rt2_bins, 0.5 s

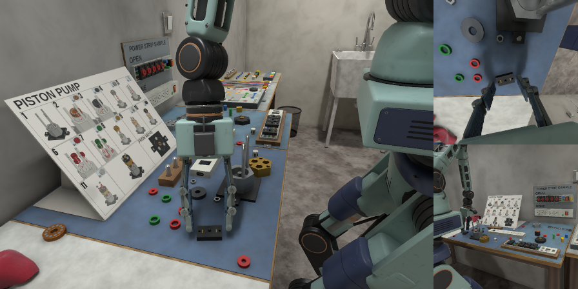R 331 259 38, -11 25 -96, -91 -41 0, 57. Base. Camera 158 589 368, 37 -82 -44, -92 -40 -3

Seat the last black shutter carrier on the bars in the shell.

0 127 130 120 128 128 128 149 128 128 128
